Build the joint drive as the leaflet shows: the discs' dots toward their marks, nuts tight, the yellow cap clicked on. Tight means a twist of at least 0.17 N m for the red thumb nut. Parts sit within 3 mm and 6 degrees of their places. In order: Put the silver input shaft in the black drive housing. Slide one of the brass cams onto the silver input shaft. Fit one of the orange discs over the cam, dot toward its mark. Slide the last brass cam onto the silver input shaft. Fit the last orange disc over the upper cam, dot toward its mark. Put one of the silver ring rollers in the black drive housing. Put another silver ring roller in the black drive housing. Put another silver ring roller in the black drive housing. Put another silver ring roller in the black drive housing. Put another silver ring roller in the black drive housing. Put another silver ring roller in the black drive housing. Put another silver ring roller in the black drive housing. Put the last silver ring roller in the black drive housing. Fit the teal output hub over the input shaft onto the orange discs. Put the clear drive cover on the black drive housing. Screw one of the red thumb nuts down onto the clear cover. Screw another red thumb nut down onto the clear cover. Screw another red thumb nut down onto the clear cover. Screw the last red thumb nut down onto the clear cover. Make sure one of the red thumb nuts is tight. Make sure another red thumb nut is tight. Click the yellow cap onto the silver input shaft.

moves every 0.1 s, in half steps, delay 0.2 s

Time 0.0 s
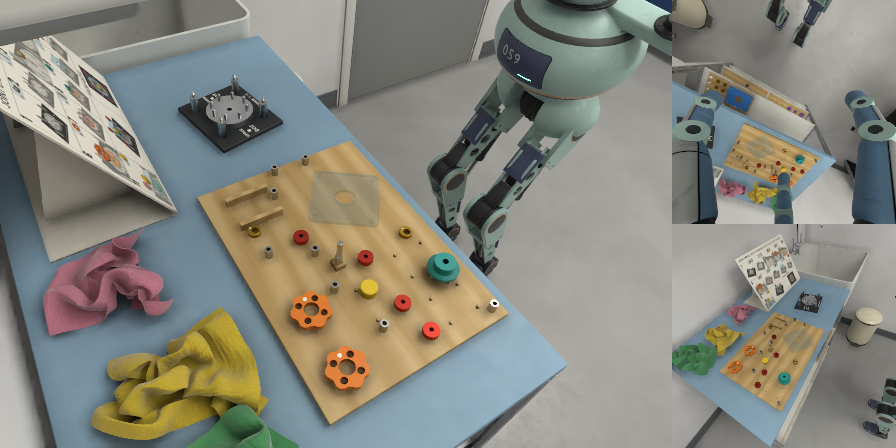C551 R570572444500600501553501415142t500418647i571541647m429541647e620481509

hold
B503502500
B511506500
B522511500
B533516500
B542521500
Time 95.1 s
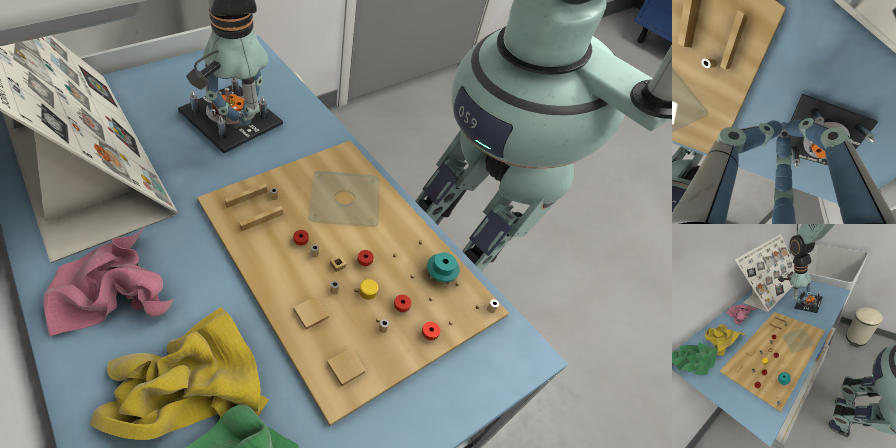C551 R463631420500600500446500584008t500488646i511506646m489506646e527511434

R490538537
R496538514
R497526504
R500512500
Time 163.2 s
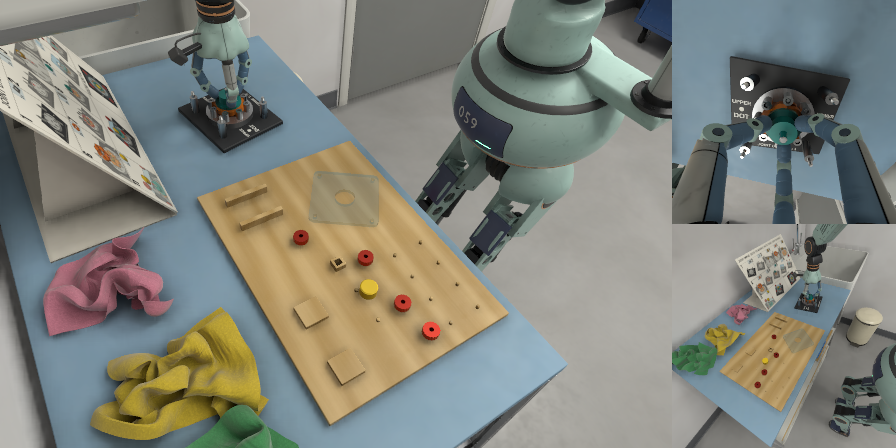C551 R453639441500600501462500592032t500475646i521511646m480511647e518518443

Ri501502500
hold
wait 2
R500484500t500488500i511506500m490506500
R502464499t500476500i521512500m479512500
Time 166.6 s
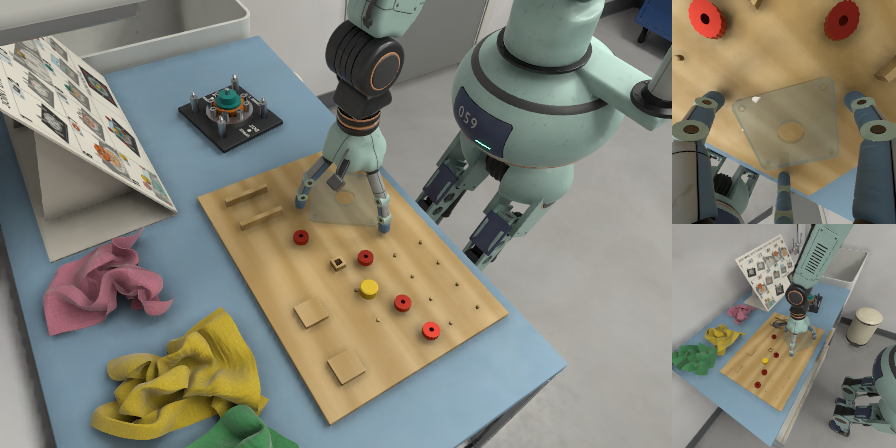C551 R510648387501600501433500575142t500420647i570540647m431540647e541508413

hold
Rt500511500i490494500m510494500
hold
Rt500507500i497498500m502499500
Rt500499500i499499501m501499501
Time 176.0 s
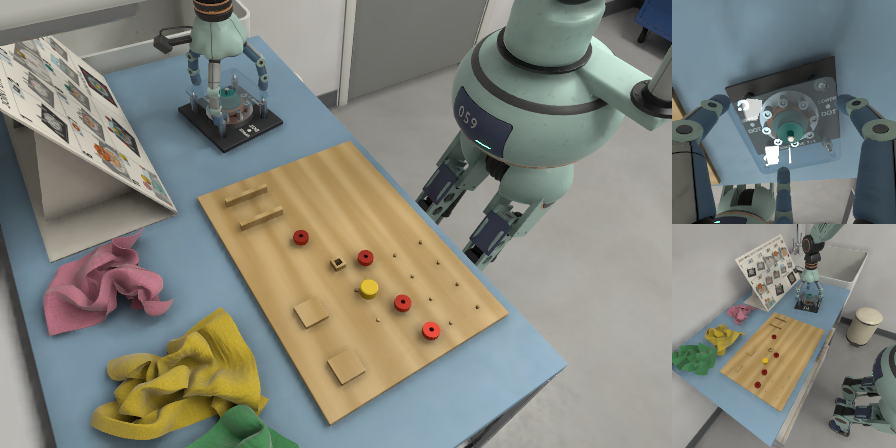C551 R453637439501600501505499600126t500427647i562534647m439534647e519518442

hold
hold
R500504500
R501506502500502500500
R500506500
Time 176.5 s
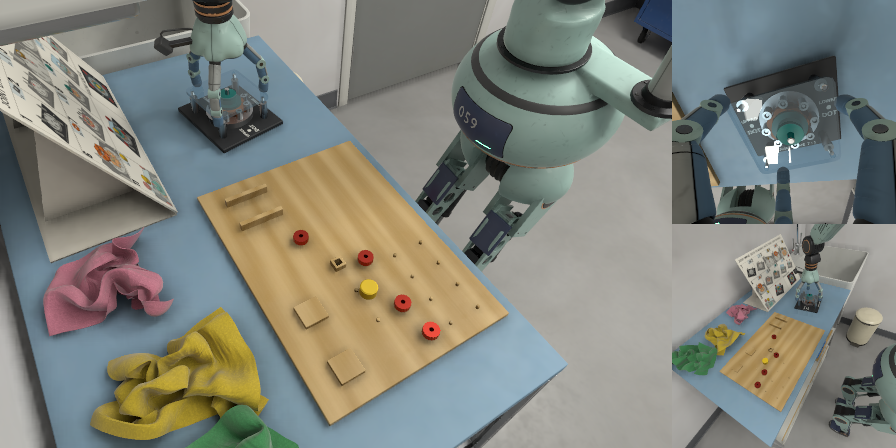C551 R453638439501600501505499600126t500427647i562534647m439534647e519518442

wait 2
R502500499
hold
R503500501
R501500502
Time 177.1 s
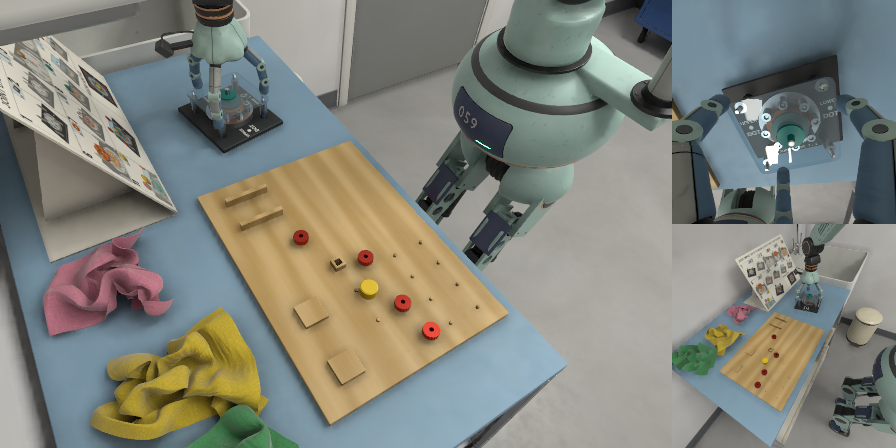C551 R454639439501600501506499600126t500427647i562534647m439534647e518519442

R499502503
hold
R499502498
hold
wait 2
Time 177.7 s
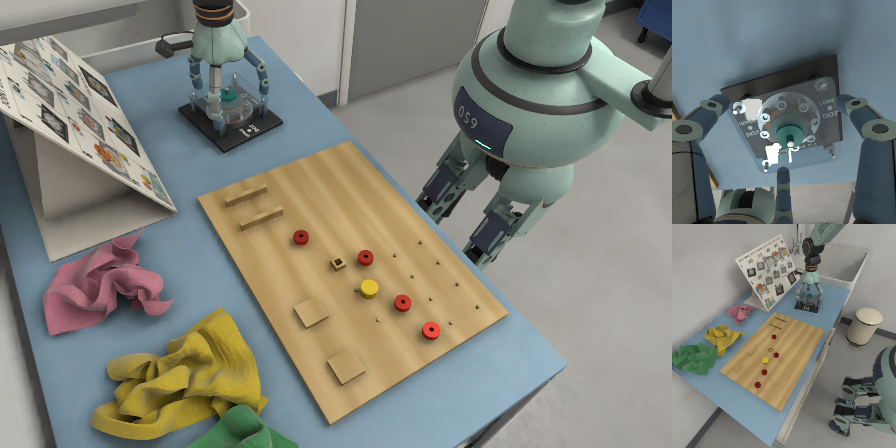C551 R453640439501600501506499600126t500427647i562534647m439534647e518519442

R500502500
R500504500i490493502m508492501
hold
hold
hold
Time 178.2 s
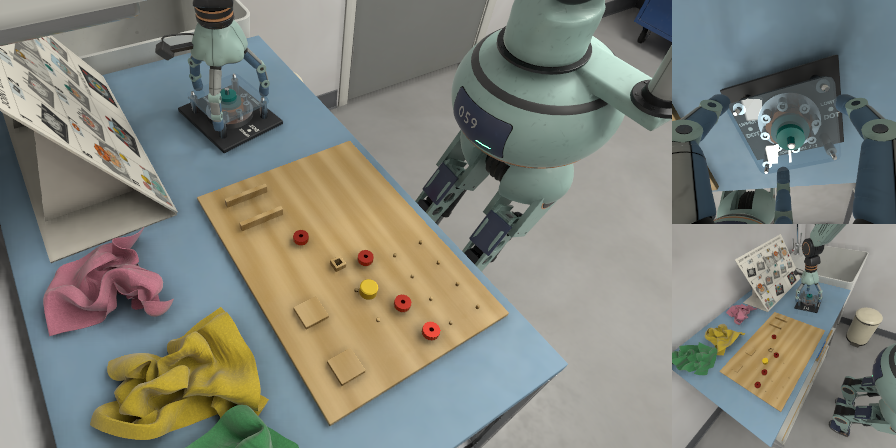C551 R453640439501600501506499600127t500427647i561534647m439534647e518519442

Rt500505501i495497501m504496501
Rt500501500i500499500m500500501
Rt500498500i502501500m498501500
Rt500496500i504502500m497502500
Rt500492500i507504500m493504500
Rt500494500i506504500m494505500
Rt500498500
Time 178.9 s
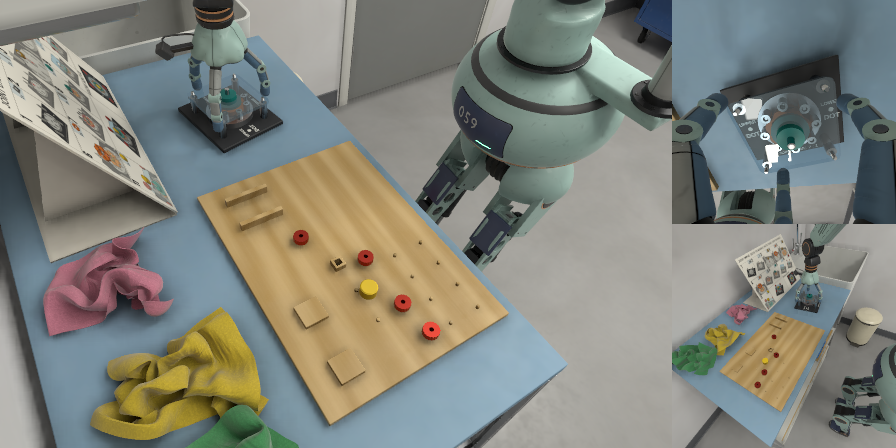C551 R453640439501600501506499600133t500423646i564536647m436536647e518519442

hold
Ri500501500
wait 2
R500482500t500506500i495498500m505497500
R502464499500498500500t500513500i490494500m510494500
R504446495500494500500i490494500
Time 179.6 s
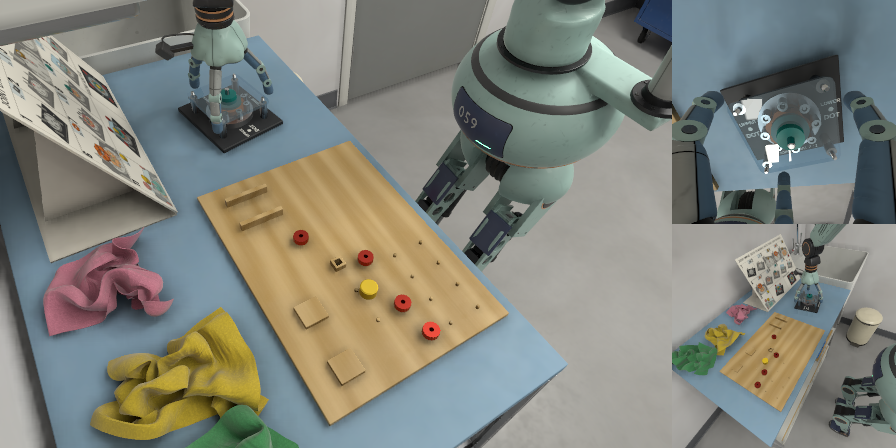C551 R453640439501600501506499600142t500420646i570540647m431540647e518519442

R510442484500486500500t500509500i491495499m509495499
R524464451500458500500t500505500i491495499m509495499
R540492420500430500500t500505500i490495500m509495500
R549510404500416500500t500505500i489494500m510494500
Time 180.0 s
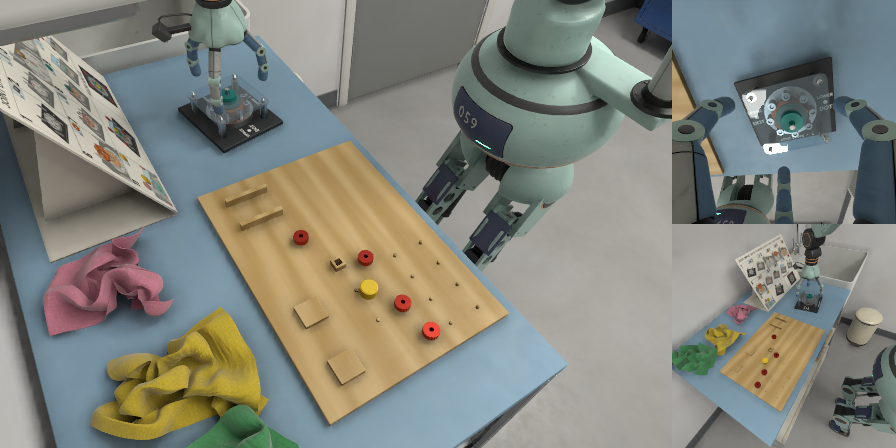C551 R454630437501600501501499600119t500433647i559534647m441534647e523513442

R550516401500412500500t500506500i489494500m511494500
R550520401499412498500t500507500i490494500m510494500
R550520401499412498500t500508500i490494500m510494500
R552518401499412498500t500509500i490494500m510494500
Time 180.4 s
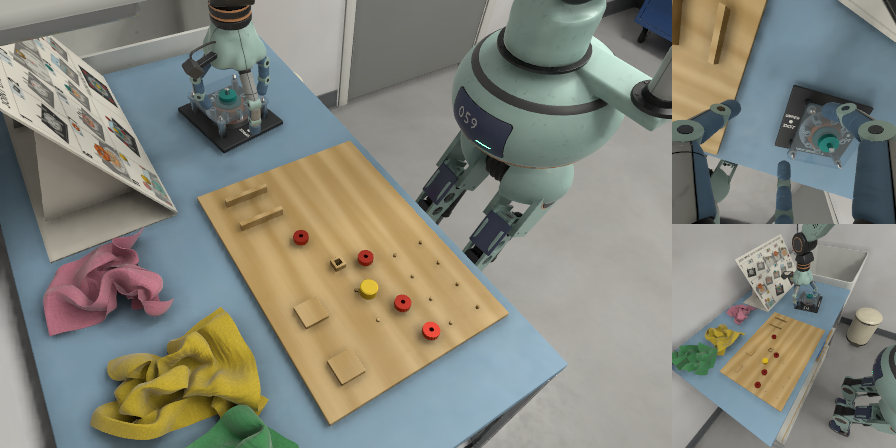C551 R464631418500600502445498584097t500439647i546527647m453527647e528510433

R550518401497412499500t500509500i490494500m510494500
R551518399497410499500t500509500i490494500m510494500
R552520401499412498500t500511500i490494500m510494500
R550520401500412500500t500512500i490494500m511494500
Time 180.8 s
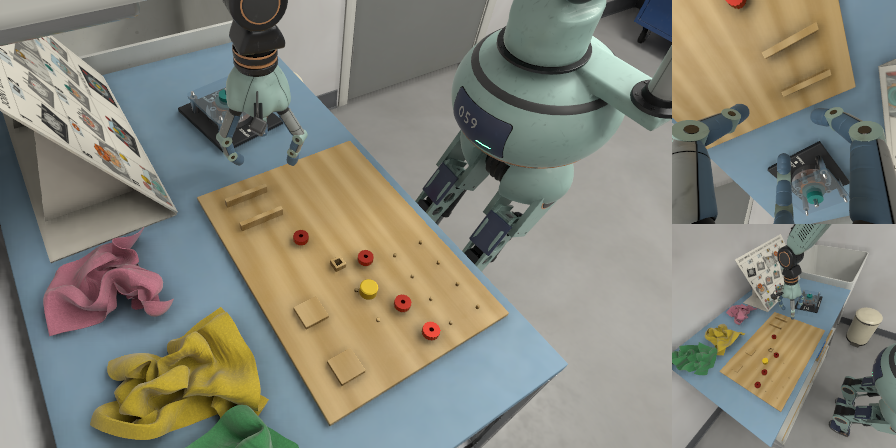C551 R475635397500600501405499532073t500449647i535520647m464521647e531511422

R547518405497416499500t500512500i496497500m505498500
R541516420497428499500t500512500i496498500m505497500
R533518438499442498500t500506500i499499500m501499500
R520518460500464500500t500508497i487493495m513492495
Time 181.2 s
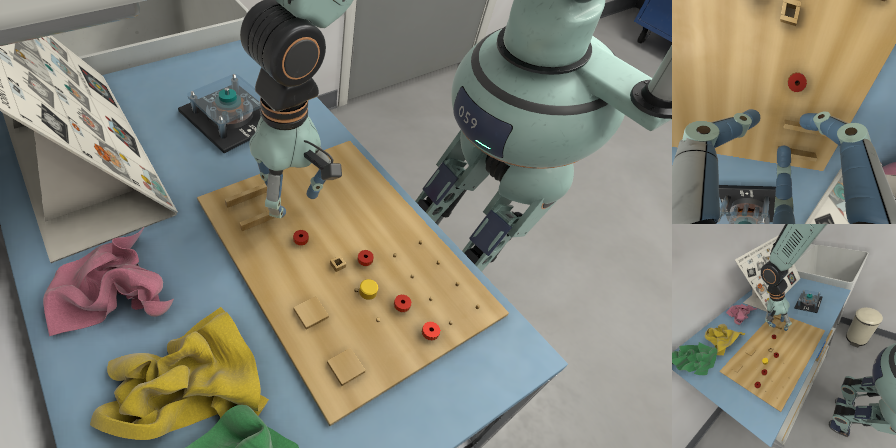C551 R486639375500600501406500467047t500463647i525514647m475514647e535514411

R510518481500484500500t500505500i499499500m501499500
R503510494497494499500t500510497i489494495m511493495
Rt500519492i480488488m520488488
R500500500500500500500t500499501i504503502m496503502
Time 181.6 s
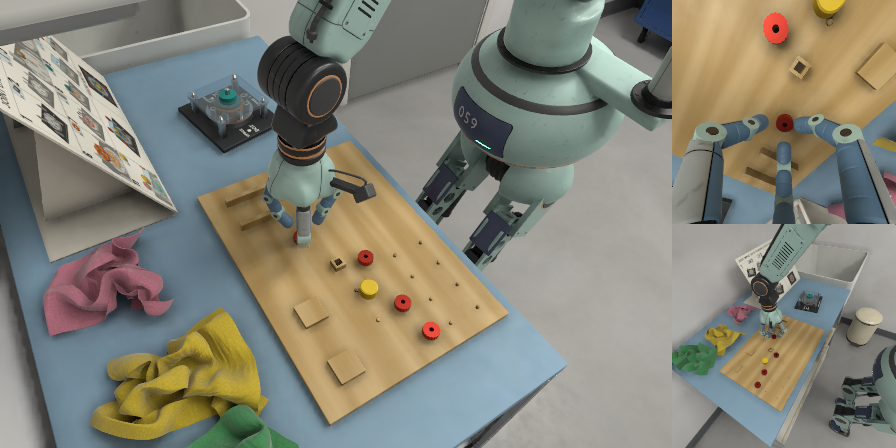C551 R491643366500600501420501440029t500473645i518510644m483510645e536517406

Ri510506505
hold
R500502500
R499510503
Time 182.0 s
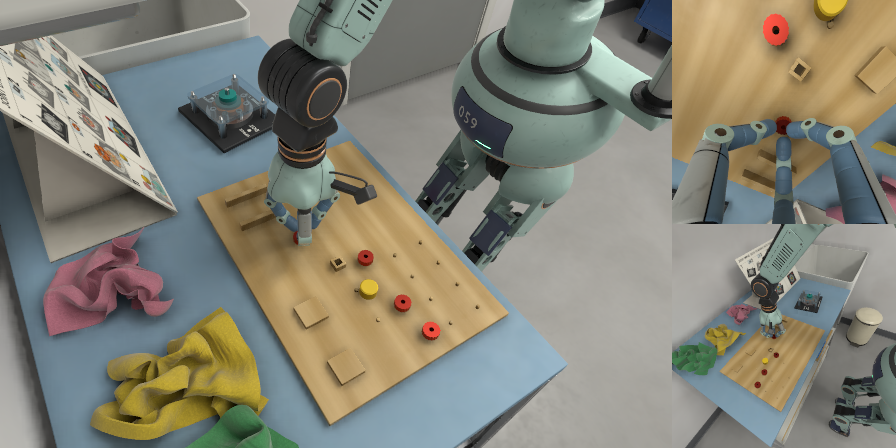C551 R491643366500600501420501440022t500478645i515509644m485508644e536517405

R499520503
R499522503m499500500
R498518501
hold
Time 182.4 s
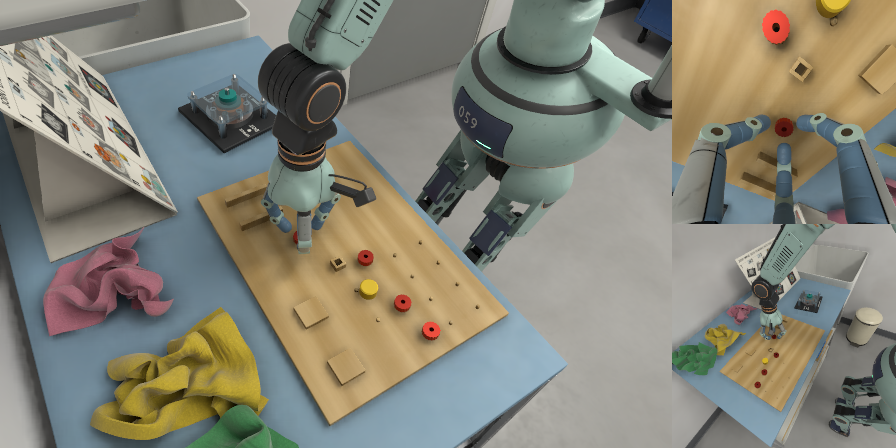C551 R491645366500600501420501440035t500474647i522513647m478513647e535519405

R500504500
hold
hold
Rt500506500i495497500m506497500
Rt500512500i490494500m511494500
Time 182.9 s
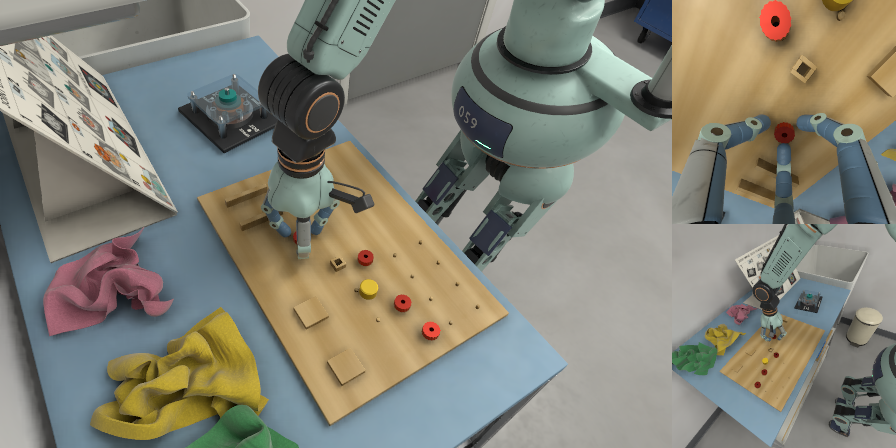C551 R491648366500600501420501440036t500474647i522513647m478513647e534520404

Rt500512500i490494500
Rt500503499i495497498m505497498
Rt500505496i492495495m508495495
Rt500507496i489494494m510494494
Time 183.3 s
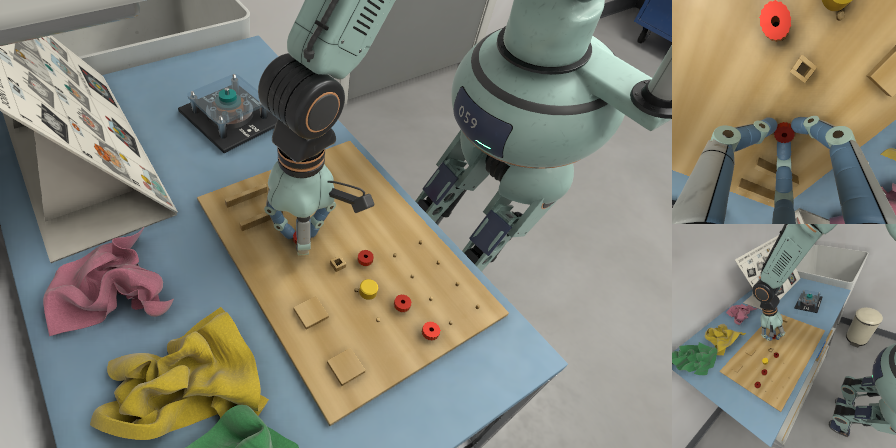C551 R491648366500600500420500440020t500482648i516509648m484509648e534520404

Ri490495495
Ri491495496m509496496
hold
hold
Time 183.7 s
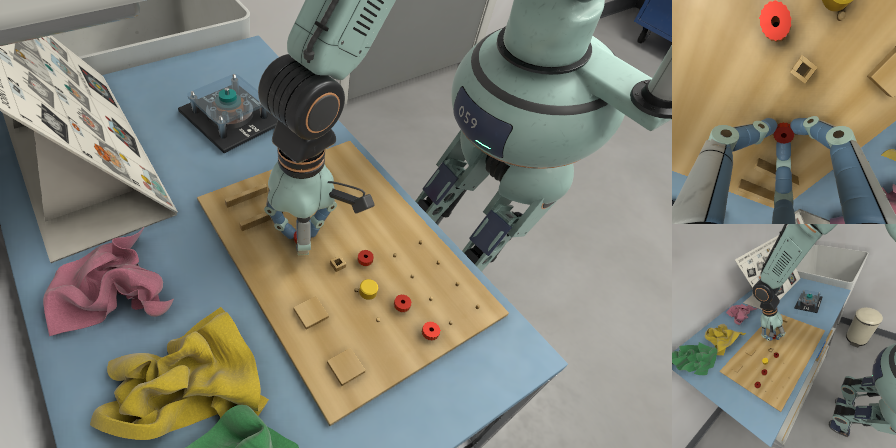C551 R491648366500600501420501440019t500482646i515509646m485508646e534520404

R498484501500498500500
R493468508500492500500
R478464532500474500500
R462470556500454500500
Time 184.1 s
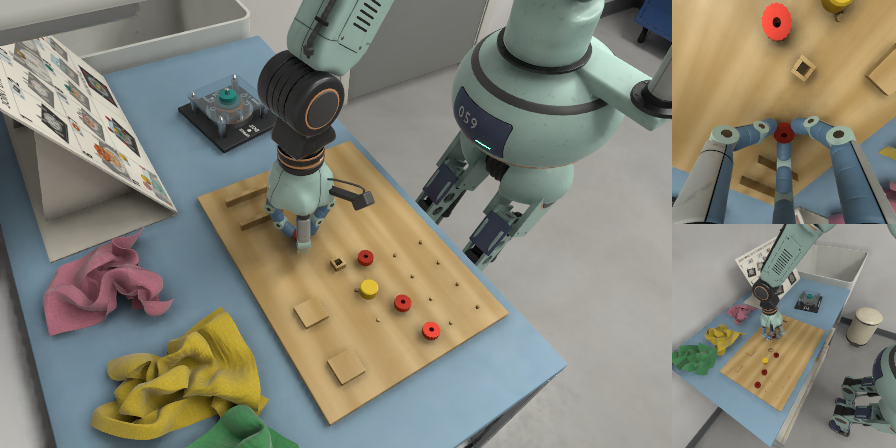C551 R490646366500600501421501439019t500483646i515509646m485509646e535519405

R449476574500440500500
R442482583500432500500
R438484584500428500500
R438484584501428502500
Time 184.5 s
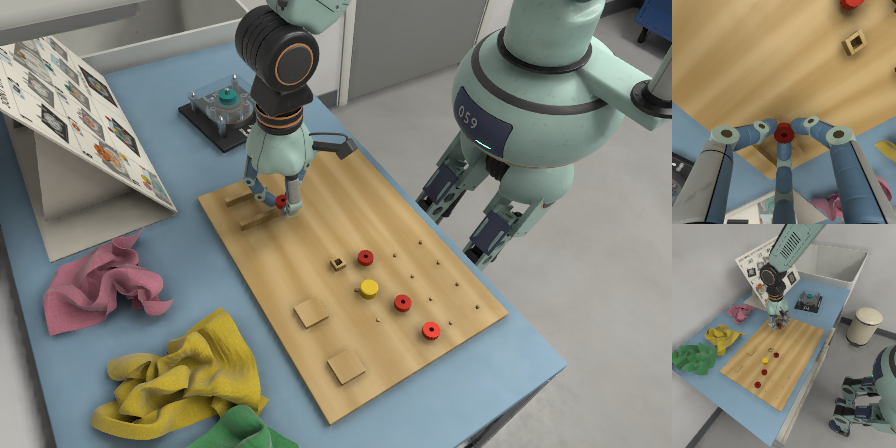C551 R482640379500600500448500415019t500483646i515509646m485509646e533515412

R441484585501428502500
R441484585501428502500t500507497i491493495m508495496
R439484586501428502500
R440486583501428502500
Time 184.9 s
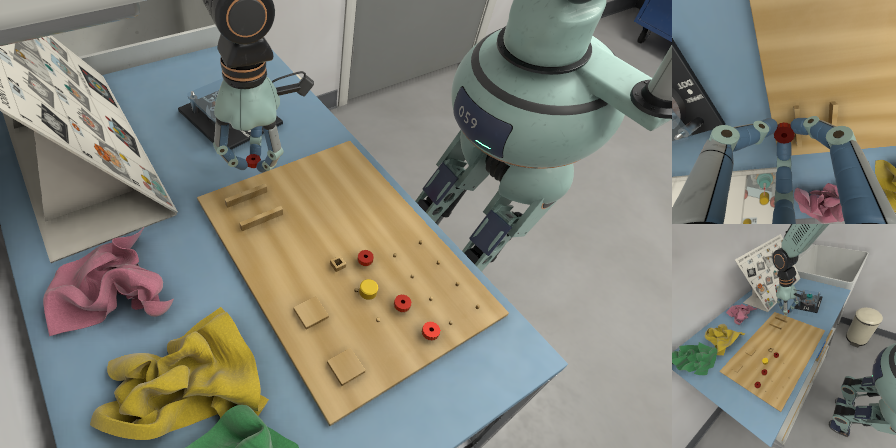C551 R469636397500600500499500400019t500483646i515509646m485509646e528514422

R440486583502428499500
R441484585502428499500
R441484585501428502500
R440484583501428502500
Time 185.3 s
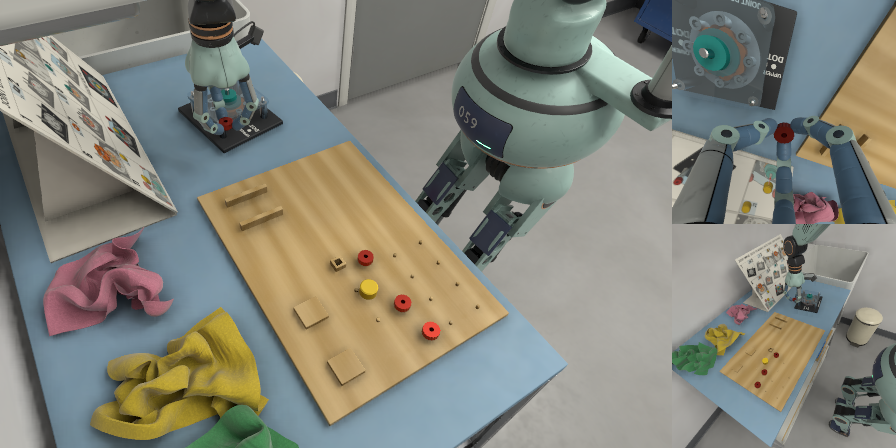C551 R456633416501600500550499413019t500482646i515508646m485508646e523516431

R442488583501430502500
R444490579501434502500
R456508562503448501500
R469526541503464501500
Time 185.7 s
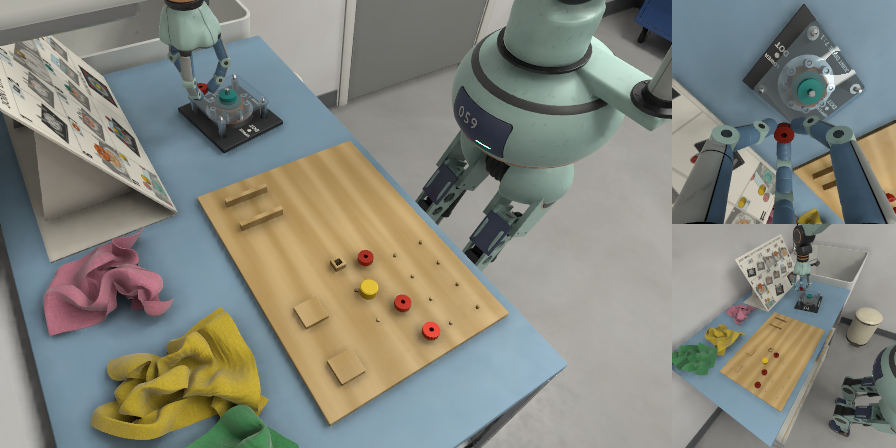C551 R443630434501600500587499450019t500482646i515508646m485508646e517521440

R485530519500480500500
R497524506
R500512500
hold
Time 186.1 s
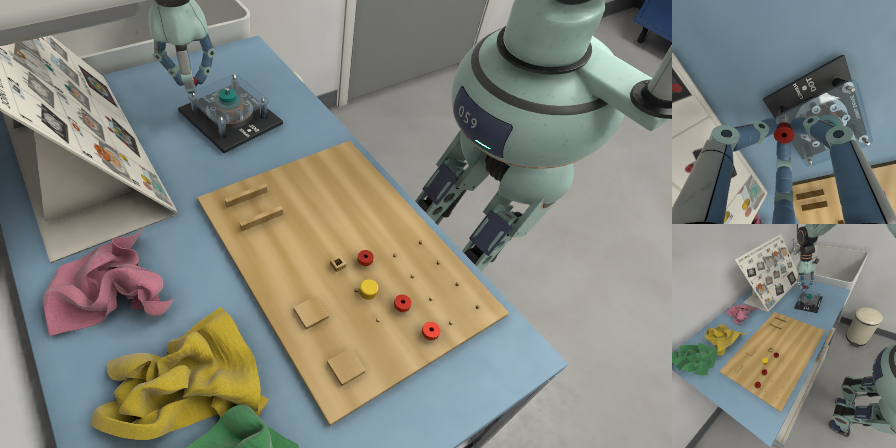C551 R437634441501600500596499472019t500482646i515508646m485508646e512527444

R500500500501500502500
R500500500
hold
hold
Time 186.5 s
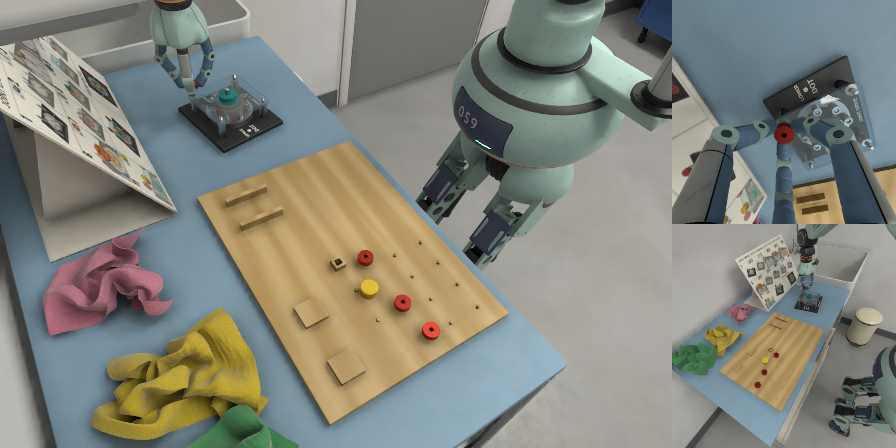C551 R437635442500600501596500472019t500482646i515508646m485508646e512528444

R500502500
R500506500
R500510500
R500510500
R500506500
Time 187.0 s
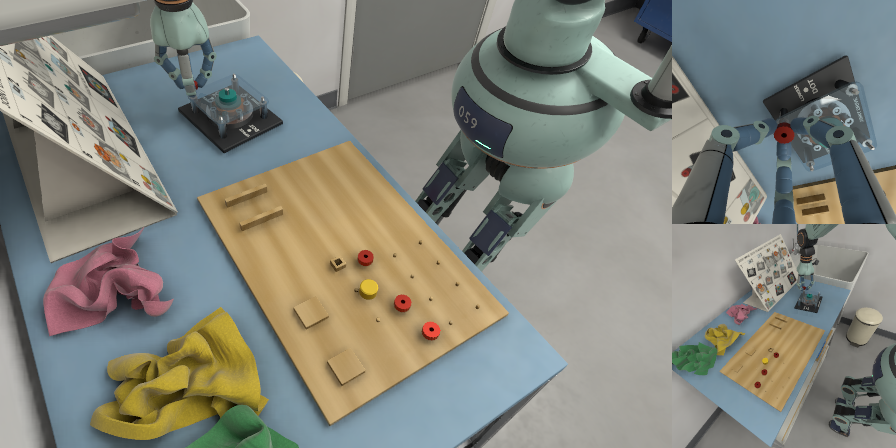C551 R437636441500600501596500472019t500482646i515508646m485508646e512528444

hold
hold
R500502500500520500500
R500502500500544500500
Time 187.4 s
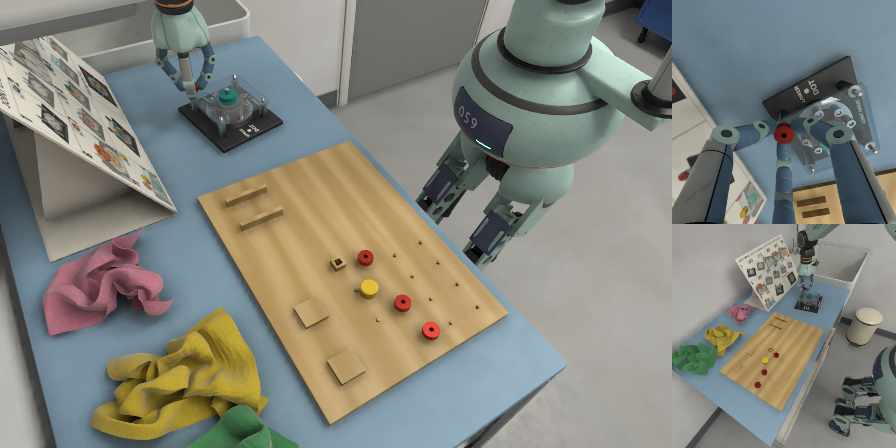C551 R437637442500600501596500472019t500482646i515508646m485508646e511529444

R501502502500576500500m507494497
R500502500500604500500
R500502500500616500500i490496496
R500502500500620500500
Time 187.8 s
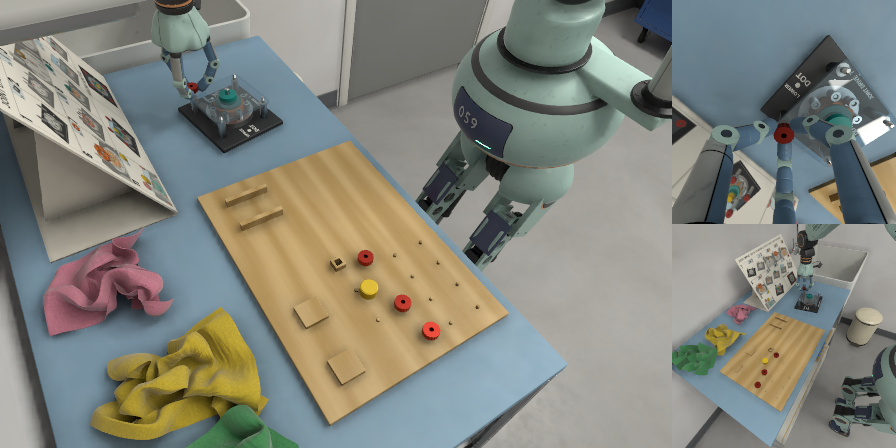C551 R437637442500600501575500434019t500482646i516507646m485509646e511529444

R500502500500620500500
R500502500500620500500
R500502500500620500500
R500502500498620501500
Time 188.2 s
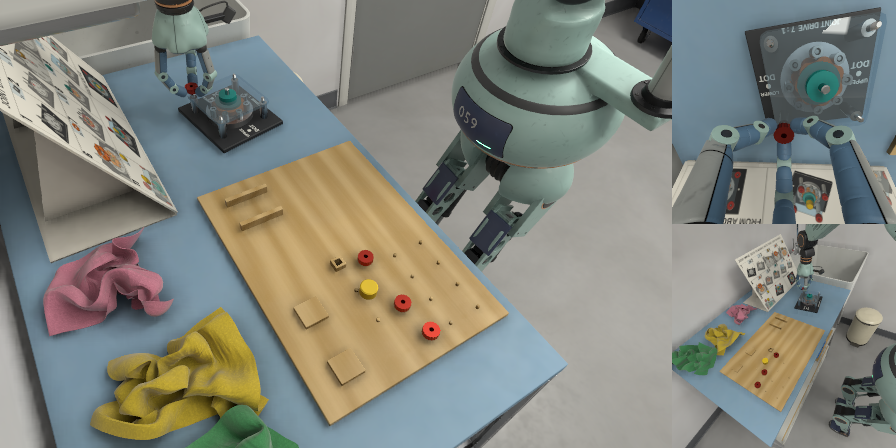C551 R437637442500600501497501400019t500482646i515508646m485509647e511529444

R500502500498620501500m507493496
R500502500500622500500
R498502501499620498500
R500502500500618500500
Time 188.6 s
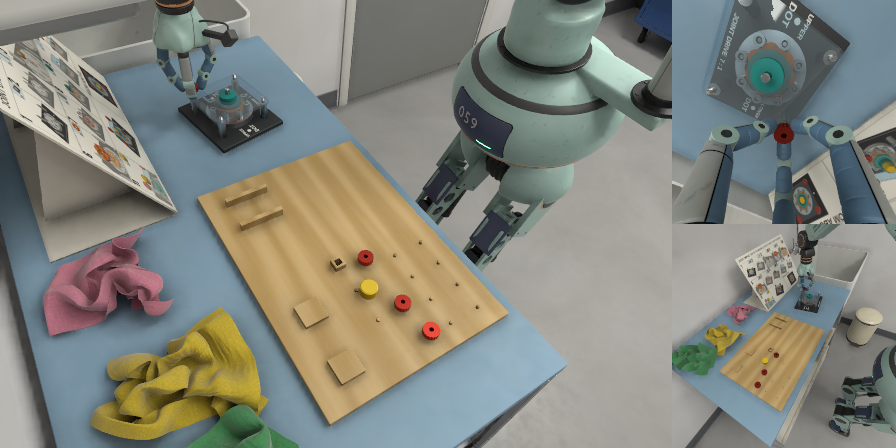C551 R437637442500600501420500441019t500482646i515508646m485508647e511529444

R500502500500620500500
R500502500500622500500
R500502500500620500500
R500502500500620500500
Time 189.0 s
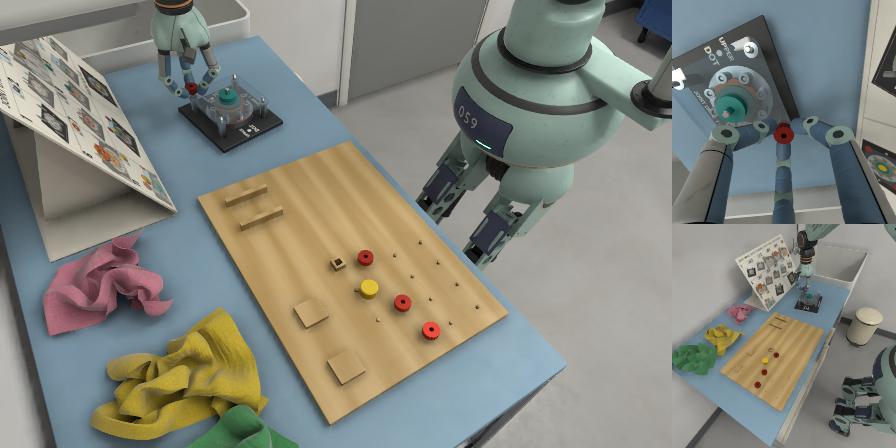C551 R437637442501600501403500525019t500482646i515508646m485508647e511529444

R500502500498620501500
R500502500500622500500
R500502500500620500500
R500502500500620500500
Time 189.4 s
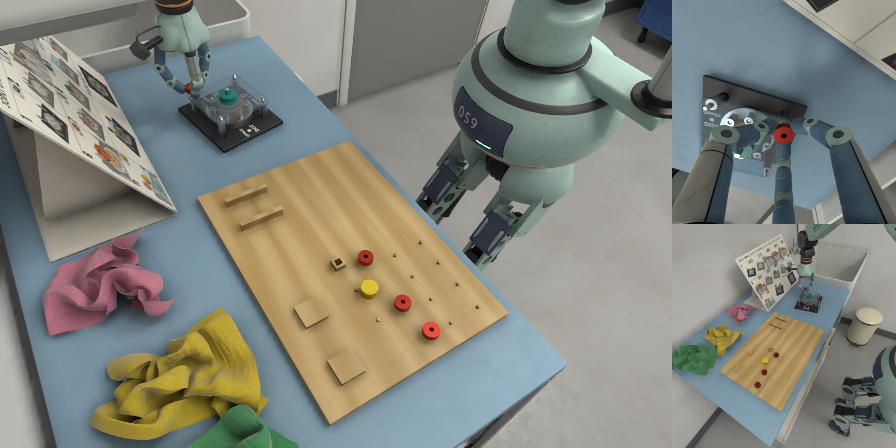C551 R437637442501600500460500592019t500482646i515508646m485508647e511529444

R500502500500622500500
R500502500500620500500
R500502500500618500500
R500502500500614500500
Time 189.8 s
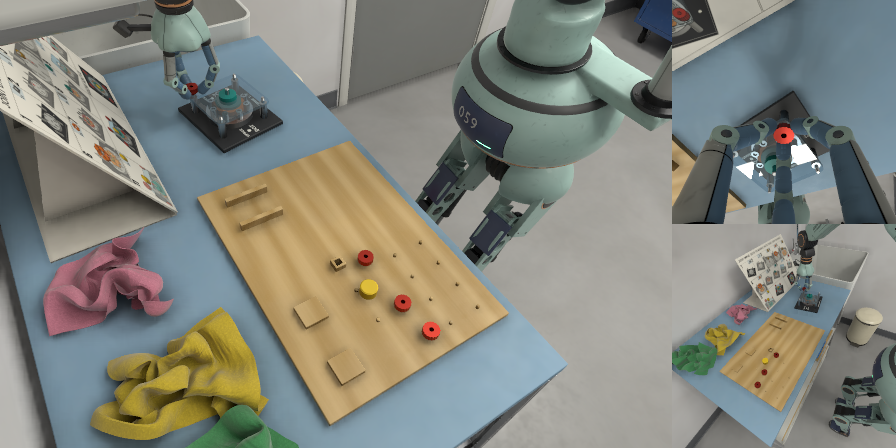C551 R437637442501600500547500588019t500482646i515508646m485508647e511529444

R500502500502586499500
R500500500502552499500
R500502500500524500500
hold
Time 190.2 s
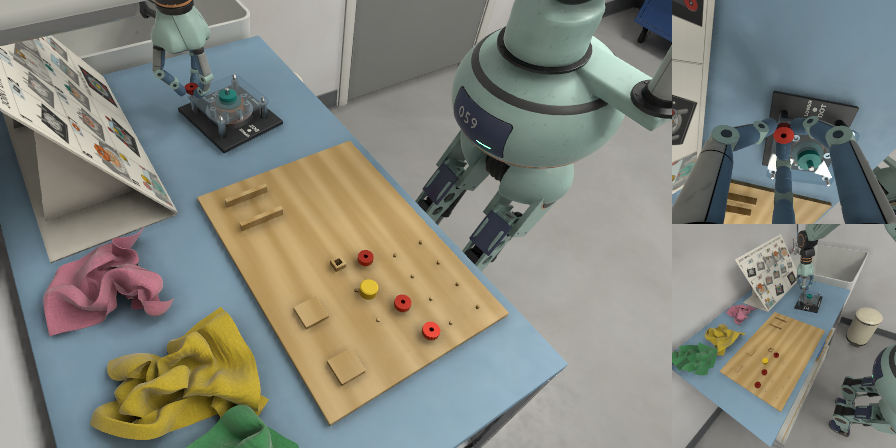C551 R437637442501600501593499536019t500482646i515508646m485508647e511529444

hold
Rt500506498i494496497m506496497
R500502500500496500500t500502499i498499499m502499499
R500500500500482500500t500499500i501501500m499501500
R500502500500464500500t500497500i503502500m497502500
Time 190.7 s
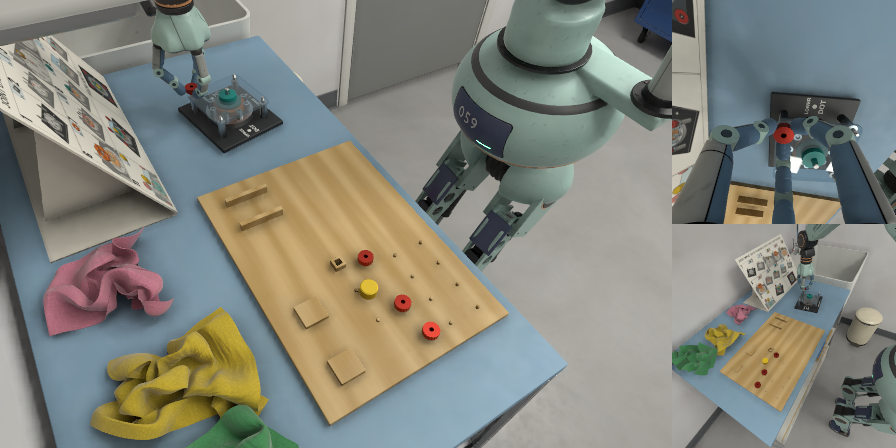C551 R437637442501600500596499529019t500482646i515508646m485508647e511529444

R498502501500430500500t500496500m497502500
R498500501500398500500
R500498500500384500500t500499500i502501500m498501500
R500500500500380500500m499501500
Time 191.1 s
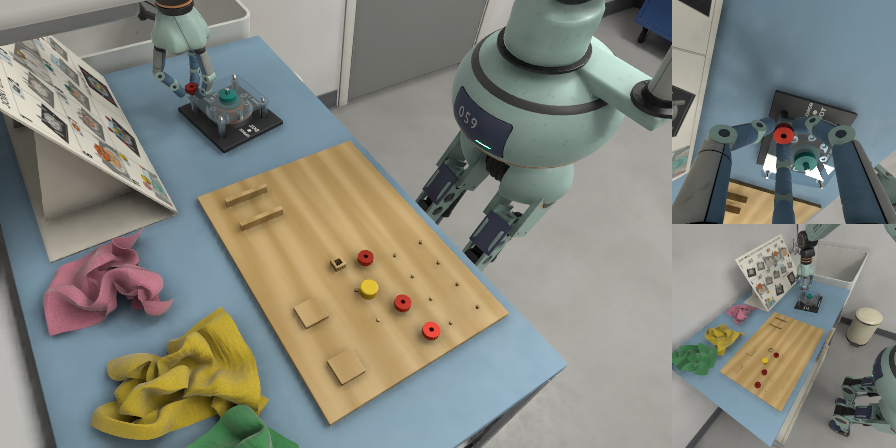C551 R437637442501600500583499556025t500479647i517510646m482509647e511529444

R500500500500380500500
R500500500500380500500t500499500
R500500500500380500500t500499500
R500500500500382500500
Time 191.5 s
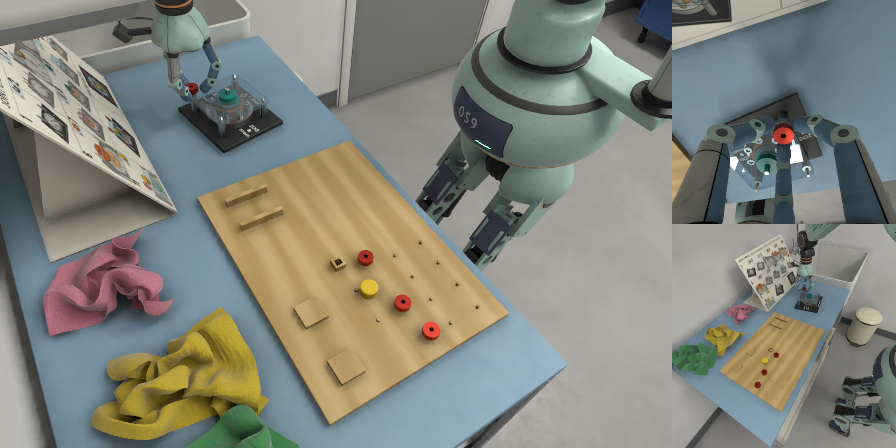C551 R437637442501600501510499600028t500478647i519511646m481511647e511529444

R500500500500380500500
R500500500500382500500
R500500500499380498500
R500498500499380498500
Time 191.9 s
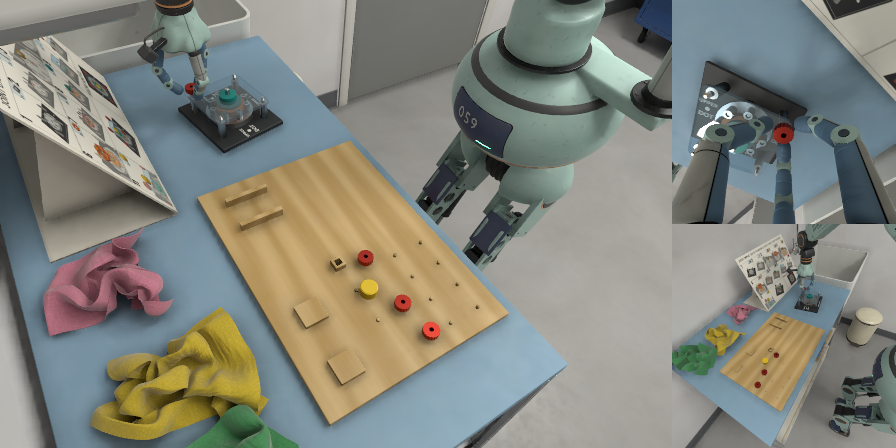C551 R437637442500600501428499570029t500477647i519511646m481511647e511529444

R500500500500380500500
R500500500500382500500
R500500500500378500500
R500500500500380500500
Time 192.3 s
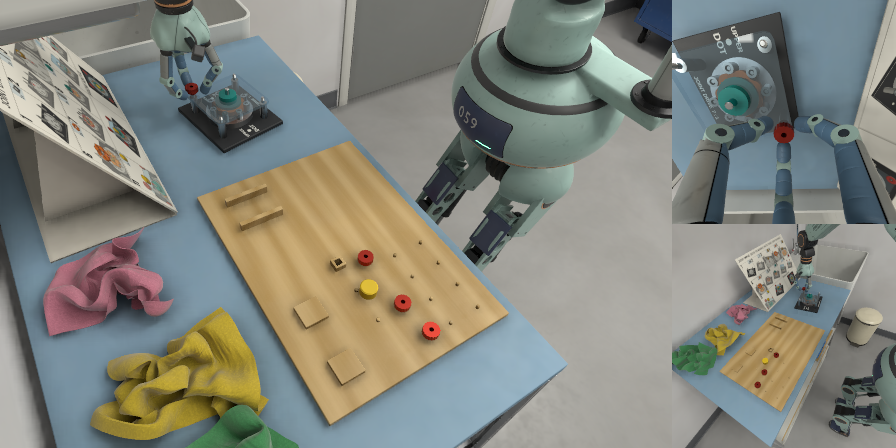C551 R437637442500600501401500488029t500477647i519511646m481511647e511529444

R500500500500382500500
R500500500500382500500
R500500500500380500500
R500500500500378500500
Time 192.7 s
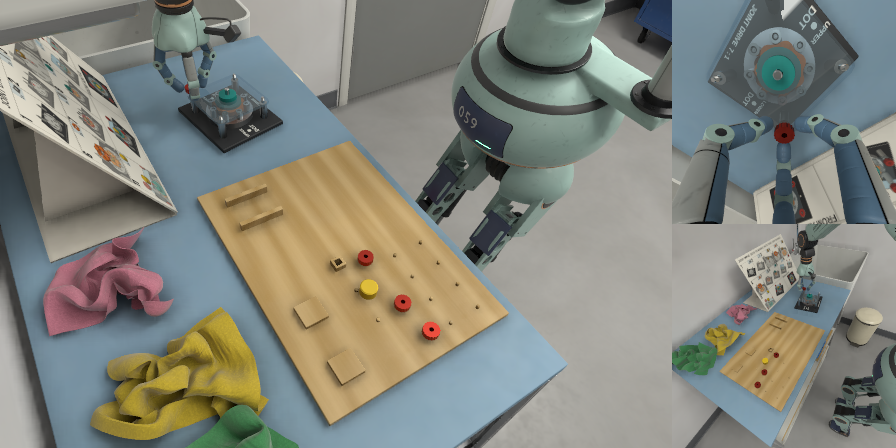C551 R437637442500600500448501415029t500477647i519511646m481511647e511529444

R500500500500380500500
R500500500500380500500
R500500500500382500500
R500498500501384502500
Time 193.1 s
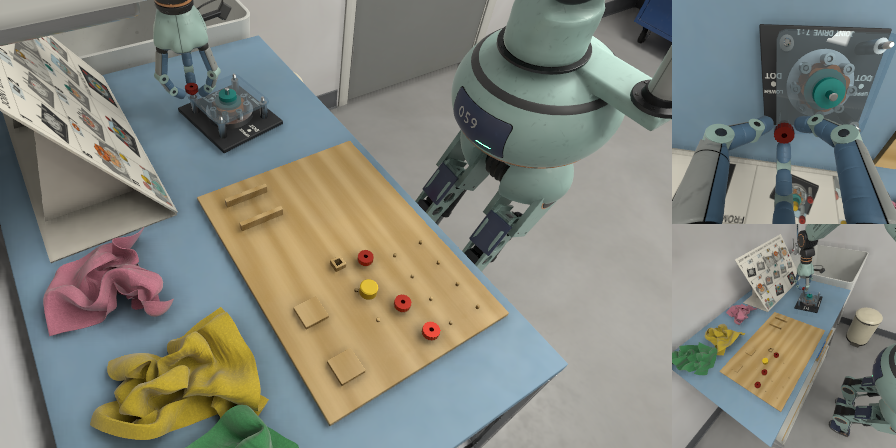C551 R437637442501600500535500406029t500477647i519511646m481511647e511529445

R500498500501404502500
R500500500500428500500
R500500500500460500500
R500500500
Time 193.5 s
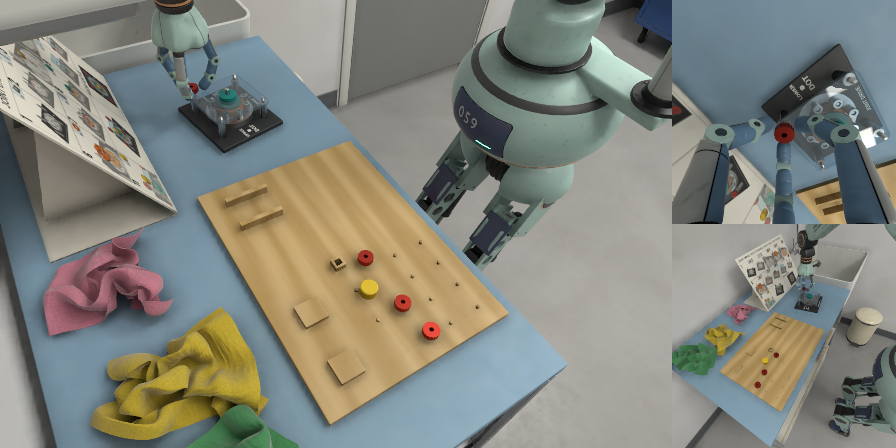C551 R437637442500600501592500461029t500477647i519511646m481511647e511529444

hold
hold
Rt500505500i496498500m505498500
hold
